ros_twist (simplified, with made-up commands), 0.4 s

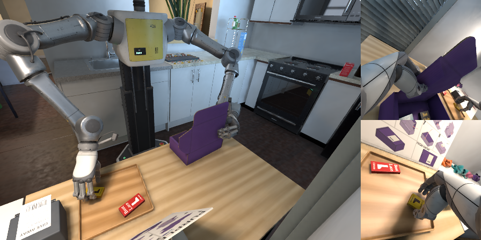R 614 -447 838, 0 0 -100, 85 -52 0, 53, tips 13 17 134, 25 86 135, 6 87 135, -11 87 131. L 680 117 933, -3 -98 -18, -100 3 0, 3, tips 15 -29 134, 23 -48 134, 6 -48 133, -11 -52 132. Base. Camera 1098 -416 1397, -69 49 -53, 55 83 5

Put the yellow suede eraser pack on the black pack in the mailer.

right_twist: {linear: {x: -0.001, y: 0.000, z: -0.037}, angular: {x: 0.00, y: 0.00, z: 0.00}}
right_gripper: {position: 0.055}
right_thumb: {thumb_x: 0.002, thumb_y: -0.006, thumb_z: 0.000}
right_index: {index_x: 0.000, index_y: 0.000, index_z: 0.000}
right_middle: {middle_x: 0.000, middle_y: 0.000, middle_z: 0.000}
right_ring: {ring_x: 0.000, ring_y: 0.000, ring_z: 0.000}
left_twist: {linear: {x: 0.001, y: -0.001, z: 0.000}, angular: {x: 0.00, y: 0.00, z: 0.00}}
left_gripper: {position: 0.000}
left_thumb: {thumb_x: -0.003, thumb_y: 0.000, thumb_z: 0.002}
left_index: {index_x: 0.003, index_y: -0.002, index_z: 0.003}
left_middle: {middle_x: 0.000, middle_y: 0.000, middle_z: 0.000}
left_ring: {ring_x: 0.000, ring_y: 0.000, ring_z: 0.000}
cmd_vel: {linear: {x: 0.000, y: 0.000}, angular: {z: 0.000}}
